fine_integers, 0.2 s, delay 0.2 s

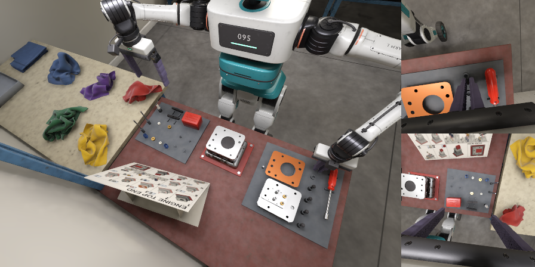R 383 -285 359, 0 0 -100, 0 -100 0, 128. L 331 439 24, 0 0 -100, 0 100 0, 9. Base. Camera 724 209 866, -35 -34 -88, -47 87 -15
38278,-28544,35857,-31405,0,-12,12800,33068,43888,2421,-4,-31402,-61,884,0,0,0

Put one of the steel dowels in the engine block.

38265,-28529,35853,-31405,0,-11,12800,33083,43824,3596,20,-31426,-65,0,3,-1,-1
